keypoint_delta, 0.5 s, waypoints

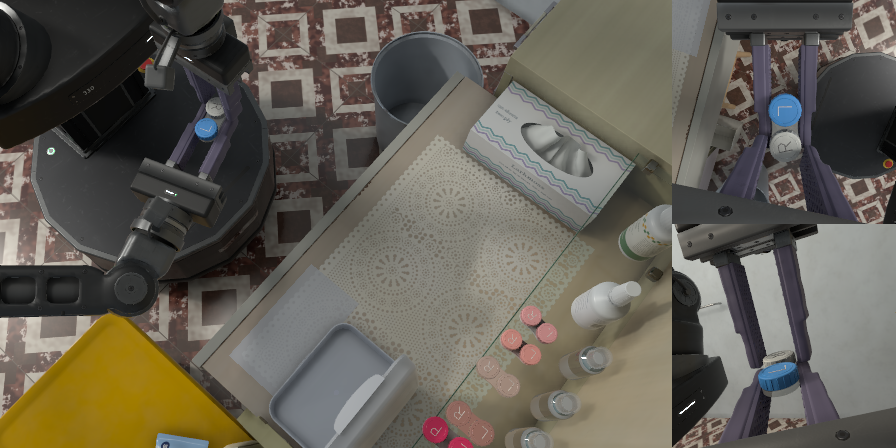R -166 765 423, 37 0 93, 93 0 -37, 28. L -159 739 436, -1 100 0, -82 -1 57, 36. Camera 961, 0 94 33, 100 0 0

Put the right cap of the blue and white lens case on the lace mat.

R500500500526500490475500510 L503500496538500487461499513
